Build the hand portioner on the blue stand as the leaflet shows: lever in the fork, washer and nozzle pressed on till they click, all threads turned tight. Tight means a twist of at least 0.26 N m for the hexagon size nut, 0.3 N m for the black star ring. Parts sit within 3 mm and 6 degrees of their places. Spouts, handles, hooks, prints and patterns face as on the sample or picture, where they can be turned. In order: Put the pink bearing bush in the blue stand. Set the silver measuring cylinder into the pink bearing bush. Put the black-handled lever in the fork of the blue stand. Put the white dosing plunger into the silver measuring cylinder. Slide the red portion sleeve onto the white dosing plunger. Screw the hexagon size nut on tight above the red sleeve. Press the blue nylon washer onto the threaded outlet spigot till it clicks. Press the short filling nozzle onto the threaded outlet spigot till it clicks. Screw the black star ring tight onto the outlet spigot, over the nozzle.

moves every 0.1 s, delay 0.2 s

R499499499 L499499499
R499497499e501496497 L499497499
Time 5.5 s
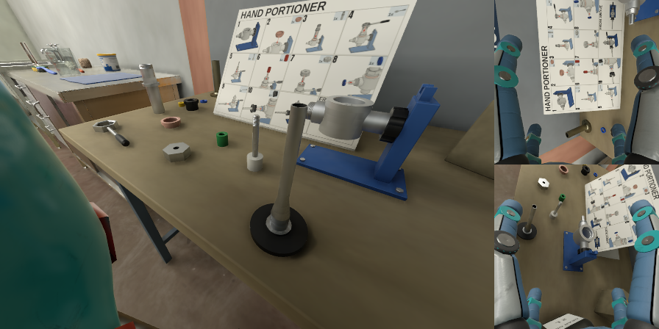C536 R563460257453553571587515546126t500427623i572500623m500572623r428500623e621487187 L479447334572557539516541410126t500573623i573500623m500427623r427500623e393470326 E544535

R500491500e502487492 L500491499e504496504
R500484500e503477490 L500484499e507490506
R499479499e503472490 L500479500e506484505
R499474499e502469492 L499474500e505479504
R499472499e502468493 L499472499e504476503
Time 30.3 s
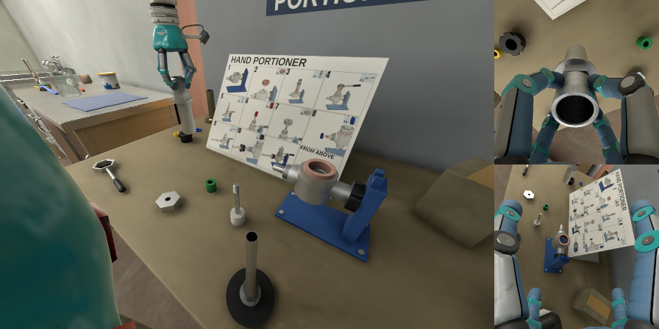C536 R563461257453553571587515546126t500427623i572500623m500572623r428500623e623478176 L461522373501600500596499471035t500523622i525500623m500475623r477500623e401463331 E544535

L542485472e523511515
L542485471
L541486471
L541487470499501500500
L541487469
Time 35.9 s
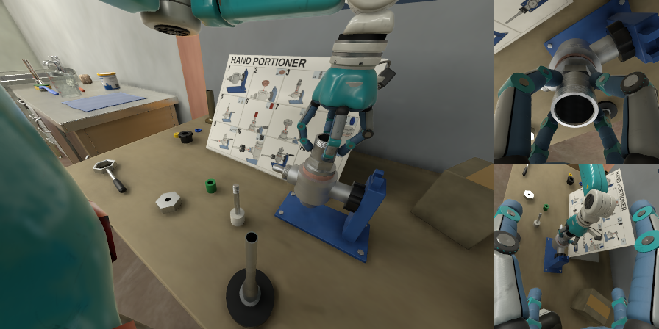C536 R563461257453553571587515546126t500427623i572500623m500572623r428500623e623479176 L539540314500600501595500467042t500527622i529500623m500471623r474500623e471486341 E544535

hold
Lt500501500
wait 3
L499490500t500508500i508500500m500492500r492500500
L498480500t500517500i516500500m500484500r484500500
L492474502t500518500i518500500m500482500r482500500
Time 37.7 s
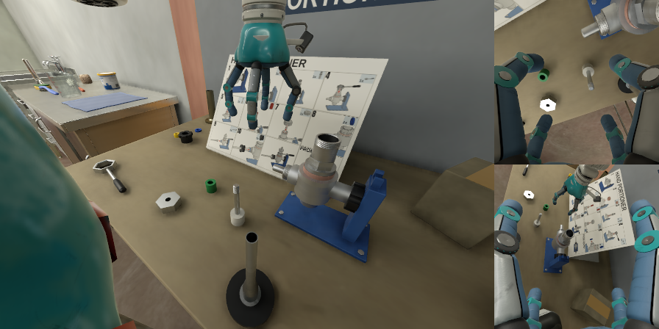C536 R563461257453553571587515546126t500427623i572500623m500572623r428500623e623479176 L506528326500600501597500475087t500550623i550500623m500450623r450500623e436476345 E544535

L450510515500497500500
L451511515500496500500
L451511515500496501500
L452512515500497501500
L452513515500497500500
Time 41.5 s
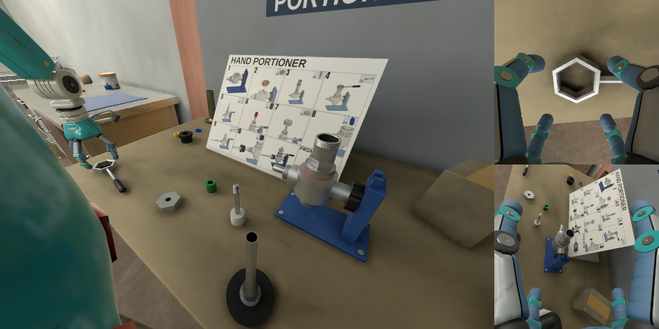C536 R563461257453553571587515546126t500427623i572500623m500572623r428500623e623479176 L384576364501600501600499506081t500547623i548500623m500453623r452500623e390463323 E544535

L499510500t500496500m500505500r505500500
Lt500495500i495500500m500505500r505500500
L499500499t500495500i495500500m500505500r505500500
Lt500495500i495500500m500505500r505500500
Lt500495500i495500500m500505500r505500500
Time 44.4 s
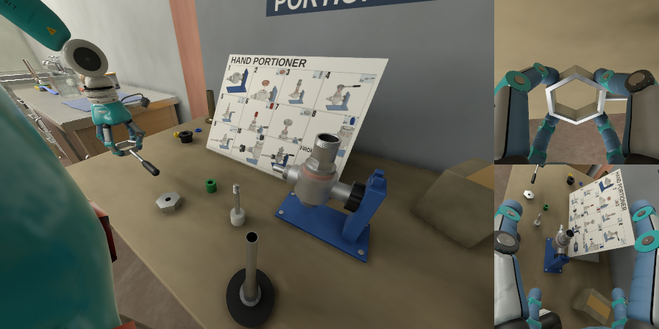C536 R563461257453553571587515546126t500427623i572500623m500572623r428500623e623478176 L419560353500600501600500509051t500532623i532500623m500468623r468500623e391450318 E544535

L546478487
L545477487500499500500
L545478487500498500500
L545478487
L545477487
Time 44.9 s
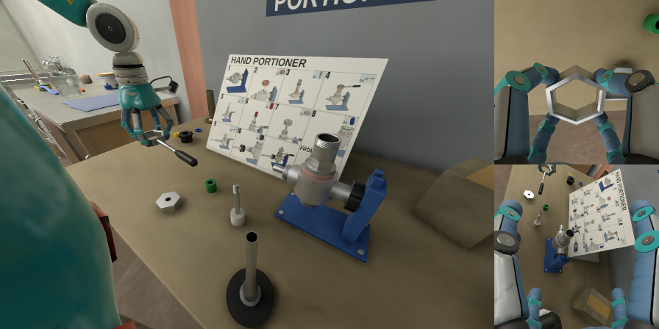C536 R563461257453553571587515546126t500427623i572500623m500572623r428500623e623478176 L445548346500600501599500511051t500532623i532500623m500468623r468500623e393451321 E544535

L546477487499499499500
L546478486e524516522
L545479486500499499500
L546478486
L546479485499499500500
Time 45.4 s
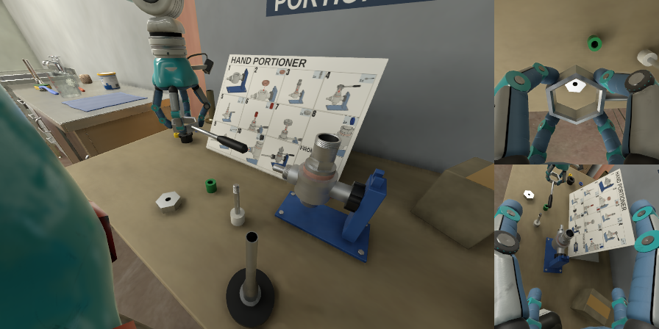C536 R563461257454553571587515546126t500427623i572500623m500572623r428500623e623478176 L470537339500600500599500513051t500532623i532500623m500468623r468500623e402460331 E544535

L546481486
L546482485500499499500
L547483484
L547487484500499499500
L548490483e553506507
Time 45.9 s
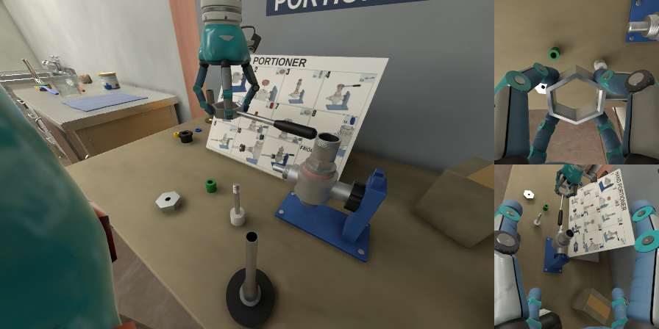C536 R563461257454553571587515546126t500427623i572500623m500572623r428500623e623478176 L496526331500600500599500515051t500532623i532500623m500468623r468500623e425468343 E544535

L548494482500499499500e554504503
L548499482500499499500e552506499
L545506482e549508495
L541509483500499499500e544511492
L534510486e534510492
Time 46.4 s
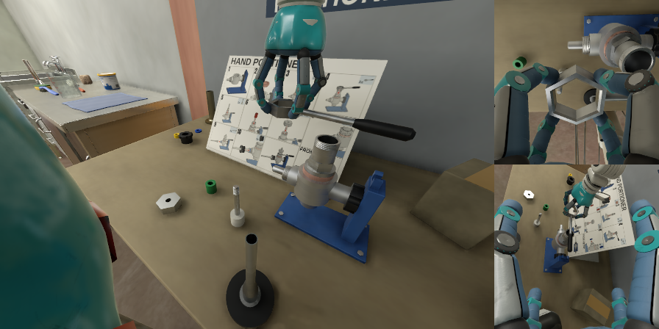C536 R563461257453553571587515546126t500427623i572500623m500572623r428500623e623479176 L523523322500600500599500516051t500532623i532500623m500468623r468500623e454473346 E544535

L524510489
L512505493
hold
hold
hold
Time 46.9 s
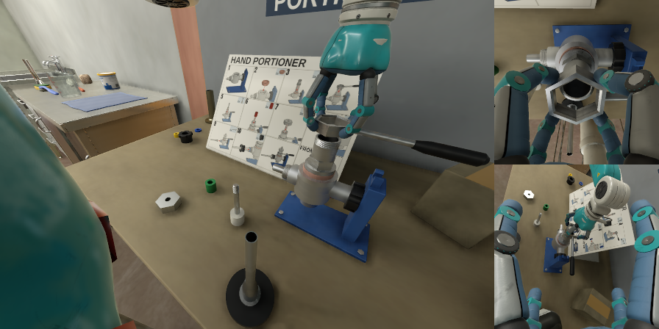C536 R563461257453553571587515546126t500427623i572500623m500572623r428500623e623478176 L539529315500600500598500517051t500532623i532500623m500468623r468500623e472477342 E544535

hold
hold
L499498499
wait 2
L498501498499499499500
L497504497498499498500
L498505497
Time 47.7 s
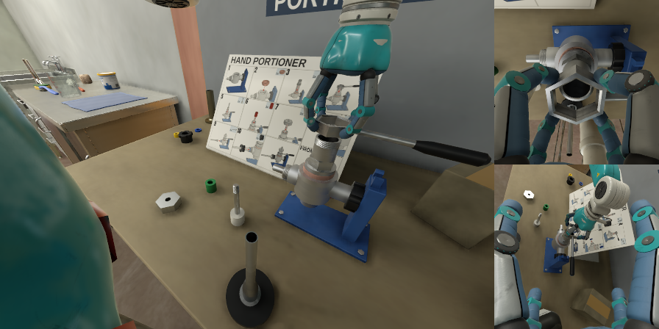C536 R563461257453553571587515546126t500427623i572500623m500572623r428500623e623478176 L539529315501600500598499517051t500532623i532500623m500468623r468500623e472477342 E544535

L499504499
L499504499t500471486i461499479m499540478
L499505499
L499509499i461499479m499540478
L500513499i461499479m499540478
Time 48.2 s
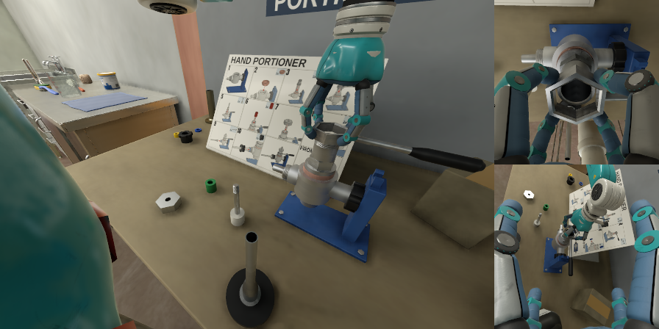C536 R563461257453553571587515546126t500427623i572500623m500572623r428500623e623478176 L539532314502600498598498518051t500532623i532500623m500468623r468500623e470479342 E544535

L500515499i461499479m499540478
L499514499i461499479m499540478
L499511499i461499479m499540478r540499477
L499509499i461499479m499540478r540499477
L499507499i461499479m499540478r539499477
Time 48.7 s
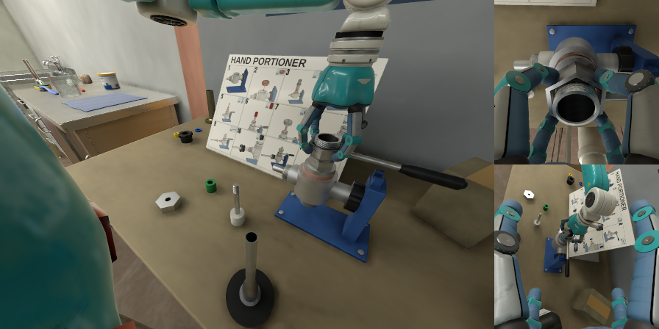C536 R563461257453553571587515546126t500427623i572500623m500572623r428500623e623478176 L539540314502600498598498518051t500532623i532500623m500468623r468500623e470483342 E544535

L499506499i461499479m499540478r539499477
L499505499i461499479m499540478r539499477
L499505499i461499479m499540478r539499477
Li461499479m499540478r539499477
Li461499479m499540478r539499477
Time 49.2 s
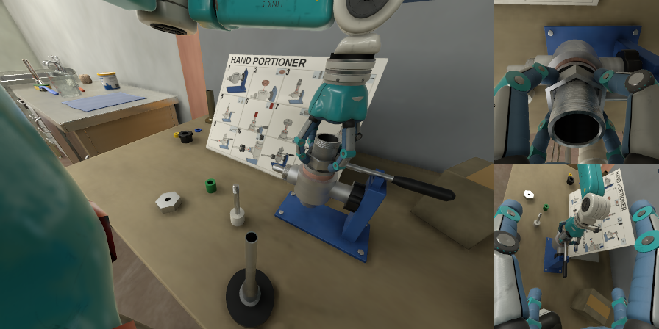C536 R563461257453553571587515546126t500427623i572500623m500572623r428500623e623478176 L539545314502600498598498518051t500532623i532500623m500468623r468500623e470486341 E544535

Li461499479m499540478r539499477
Li461499479m498540478r539499477
L499499499t500478490i469499486m499532485r532499485
Lt500492498i489500497m499512497r512500497
Lt500501500i501500500m500499500r499500500
Lt500502500i502500500m500498500r498500500
Lt500503500i503500500m500497500r497500500
Lt500503500i503500500m500497500r497500500
Lt500509500i509500500m500491500r490500500
Lm500492500r492500500
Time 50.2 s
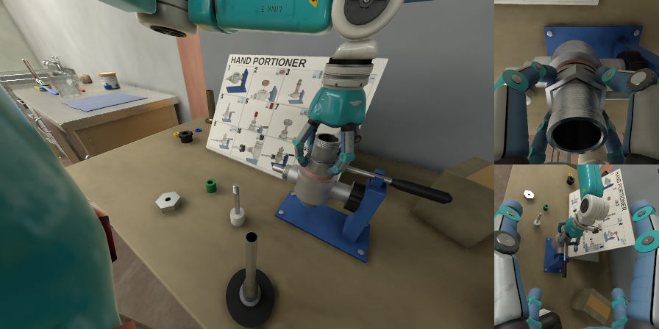C536 R563461257453553571587515546126t500427623i572500623m500572623r428500623e623478176 L539546314502600498598498518057t500535623i535500623m500465623r465500623e470487341 E544535

Lt500506500i506500500
hold
hold
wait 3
L500490500t500492500i492500500m500508500r508500500
L500481500t500488500i488500500m500512500r512500500
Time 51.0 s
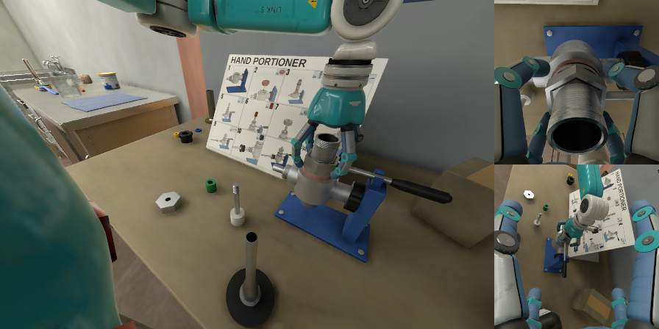C536 R563461257453553571587515546126t500427623i572500623m500572623r428500623e623478176 L539546314502600498598498518073t500543623i543500623m500457623r457500623e470487341 E544535

L499474499t500488500i488500500m500512500r512500500
L497470498t500495500i495500500m500505500r504500500
L491470498501500499500t500492498i488500497m500512497r512500497
L483472497502500497500t500497500i497500500m500503500r503500500
L472480495503500495500t500493498i490500497m500510497r511500497
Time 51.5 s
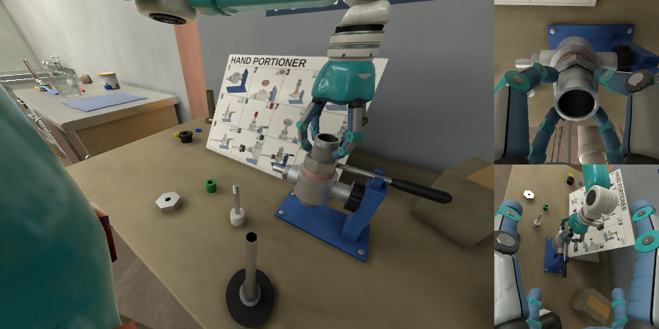C536 R563461257453553571587515546126t500427623i572500623m500572623r428500623e623478176 L538536314502600498598498518051t500532623i533500623m500467623r468500623e470481342 E544535

L464491494504500494500t500484494i478500491m500522491r523500490
L459504494504500496500t500497499i496500499m500504499r505500499
L458515494503500497500t500505502i506500503m500494503r493500503
L460523494501500500500
L463528495499500504500
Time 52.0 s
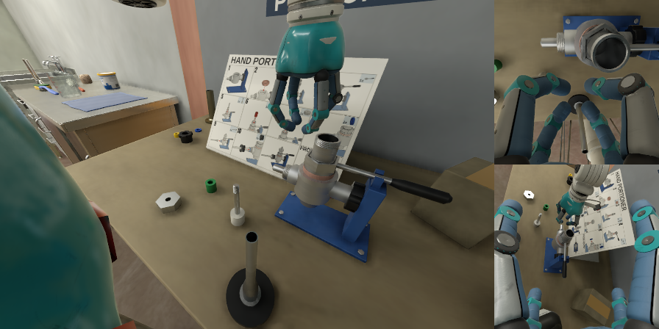C536 R563461257453553571587515546126t500427623i572500623m500572623r428500623e623479176 L523529312510599505598489518020t500518619i515500617m500485617r486500617e454477346 E544535

L466530496497500506500
L468529497496500507500
L473524498497500506500
L480517499498500504500
L489509499
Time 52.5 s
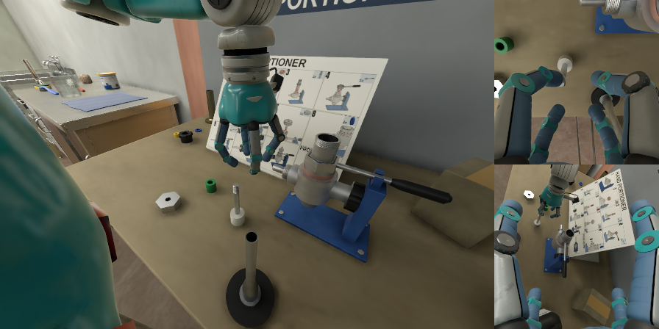C536 R563461257453553571587515546126t500427623i572500623m500572623r428500623e623478176 L503545310504600502598496518043t500528623i528500623m500472623r472500623e439483345 E544535

L497502499499500501500
hold
hold
hold
hold
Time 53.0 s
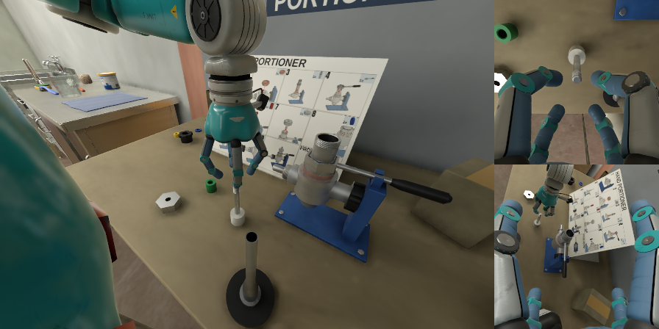C536 R563461257453553571587515546126t500427623i572500623m500572623r428500623e623478176 L497550310500600500598500518043t500529623i528500623m500472623r472500623e435484345 E544535

L499504499t500496500i495500500m500505500r505500500
L499511499501500499500e500503500
L499520500t500496500r505500500e501508499
L500525500t500496500i495500500m500505500r505500500e502517497
L500520499t500496500i495500500m500505500r505500500e501514498
L499511499t500496500i495500500m500505500r505500500
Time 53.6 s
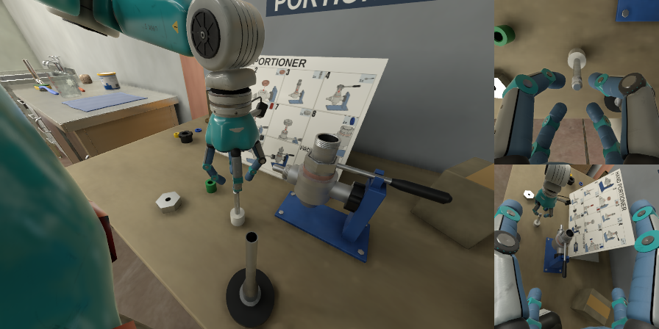C536 R563461257453553571587515546126t500427623i572500623m500572623r428500623e623478176 L497555310500600500598499518036t500525623i524500623m500476623r476500623e435486344 E544535

L499504499t500496500i495500500m500505500r506500500
Lt500496500i495500500m500505500r506500500
Lt500496500i495500500m500505500r506500500
Lt500496500i495500500m500505500r506500500
Lt500496500i495500500m500505500r506500500
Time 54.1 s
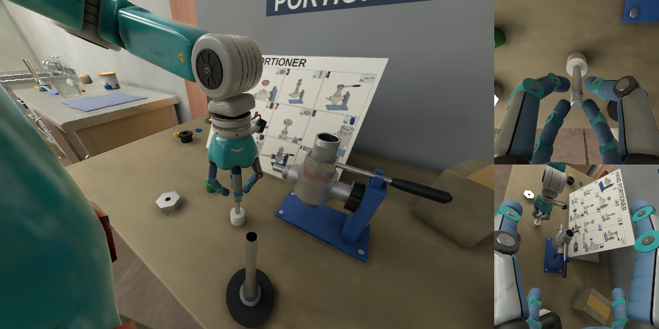C536 R563461257453553571587515546126t500427623i572500623m500572623r428500623e623478177 L497562310500600500598499518024t500519623i518500623m500482623r483500624e436490344 E544535

Lt500496500i495500500m500505500r506500500
Lt500496500i494500500m500505500r506500499
Lt500495500i496500499m500506499
Lt500495500i499500499m500506500r501500499
Lt500497498i493500496m500505497r507500496
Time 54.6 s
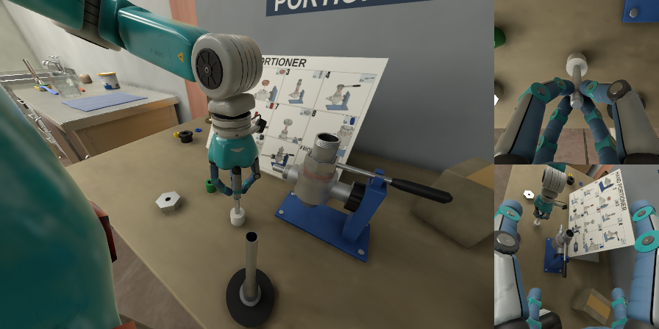C536 R563461257453553571587515546126t500427623i572500623m500572623r428500623e623478177 L497562310501600500598499518011t500513623i512500624m500489623r490500624e436490344 E544535

Lt500490493i481500489m500516490r518500489
Lt500483488i472500481m500525481r527500481
Lt500481487i470500478m500527479r529500478
Li471500479m500526480r528500479
L500497500m500525481
L502490500r527500480
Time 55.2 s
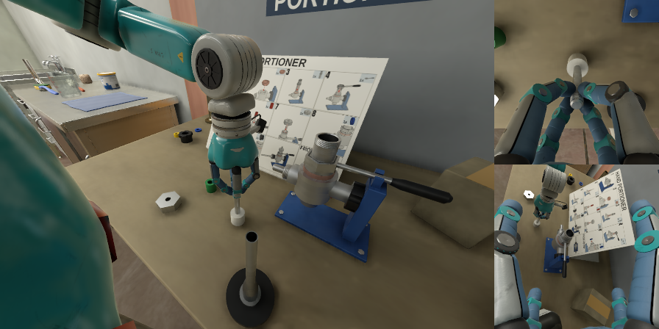C536 R563461257453553571587515546126t500427623i572500623m500572623r428500623e623478176 L497562310501600500598499518006t500511622i511500623m500492622r492500623e436490344 E544535

L505481501
L510471502
L514463503
L519456503
L522452504
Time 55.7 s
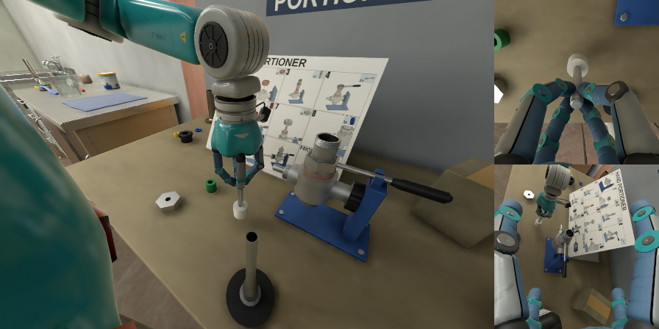C536 R563461257453553571587515546126t500427623i572500623m500572623r428500623e623478176 L500554310501600500598499518005t500511622i511500623m500492622r492500623e437487345 E544535

L522451505
L520452505
L520452505
L522452505501500501500
L526455504
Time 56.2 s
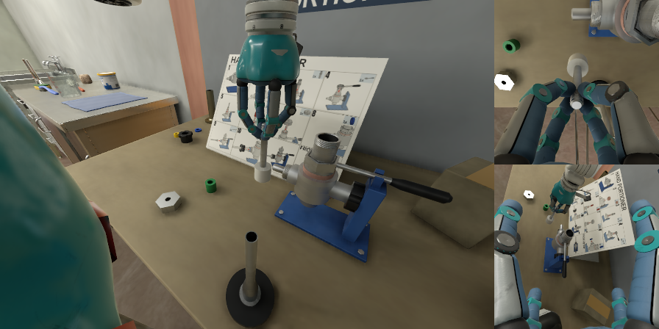C536 R563461257453553571587515546126t500427623i572500623m500572623r428500623e623478176 L512526313501600500598499518005t500511622i511500623m500492622r492500623e448472346 E544535

L530460503
L535471502
L537482500501500500500
L534494498
L527502497
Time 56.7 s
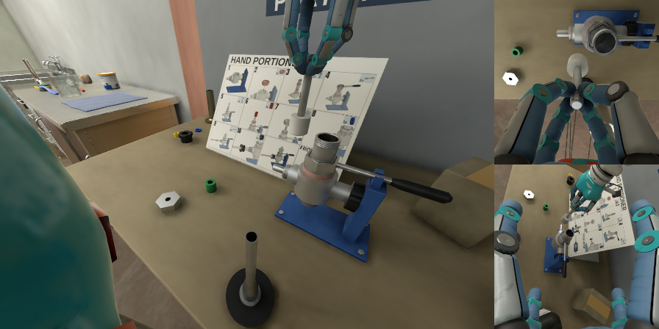C536 R563461257454553571587515546126t500427623i572500623m500572623r428500623e623478176 L527507315500600501598500518005t500511622i511500623m500492622r492500623e462464344 E544535

L514503498
L503500499
hold
Li471501479m501525481r527501480
L499499499
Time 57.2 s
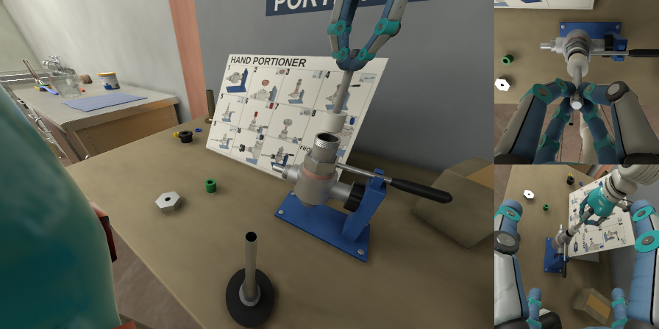C536 R563461257453553571587515546126t500427623i572500623m500572623r428500623e623478176 L538506314499600501598500518005t500511622i511500623m500492622r492500623e473464341 E544535

L499502498501500499500i471501478m501525481r527501480
L498505498i471501478m501525481r527501480
L498506498i471501479m501525482r527501481e497499501
L499505499i471501479m501525481r527501480e500500500
L499504499i471501479m501525481r527501480
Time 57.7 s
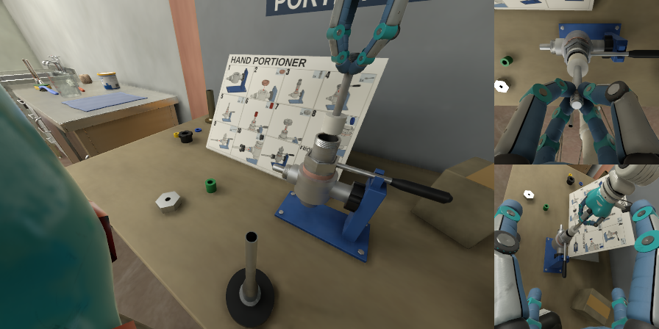C536 R563461257453553571587515546126t500427623i572500623m500572623r428500623e623478176 L538507314500600502598499518005t500511622i510500623m500492622r492500623e472465341 E544535

L499506499i471501479m501525481r527502480
L499510499i471502479m501525481r527502480
L499514499i471502479m501525481r527502480
L499521499i471502479m501525481r527502480
L499527500i471502479m501525481r527502480
